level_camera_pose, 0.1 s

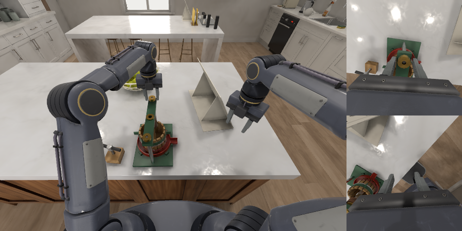R 238 404 329, 0 100 0, 70 0 -72, 53. L -105 440 529, 0 100 1, 100 0 6, 43. Base. Head 0 47. Camera 682, 0 73 68, 100 0 0
R559601332500600500570500428053 L474610382500600501600500506043 B500500500 E500500

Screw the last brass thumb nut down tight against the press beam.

L474610382500600500584500554043
